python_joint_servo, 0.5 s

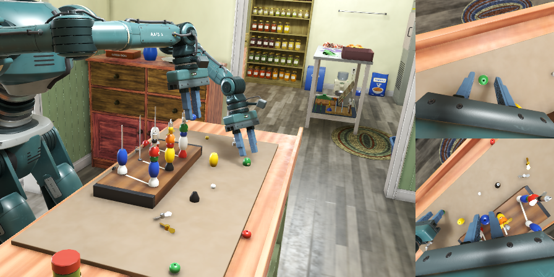R joints 99 7 -95 73 84 -89 93, 549 -7 208, 23 -12 -97, -46 -89 0, 20. L joints 91 22 -122 53 114 -41 -5, 677 181 60, 37 -21 -91, -50 -87 0, 44. Torso joints 404. Base. Camera 873 -1000 508, -26 91 -33, 95 29 6
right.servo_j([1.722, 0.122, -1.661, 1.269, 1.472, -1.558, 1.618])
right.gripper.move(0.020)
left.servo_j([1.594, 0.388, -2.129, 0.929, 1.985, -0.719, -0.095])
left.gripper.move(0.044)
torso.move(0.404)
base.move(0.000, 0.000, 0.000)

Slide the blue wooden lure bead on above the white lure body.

right.servo_j([1.791, 0.011, -1.598, 1.489, 1.532, -1.605, 1.723])
right.gripper.move(0.000)
left.servo_j([1.593, 0.387, -2.130, 0.928, 1.984, -0.717, -0.095])
torso.move(0.405)
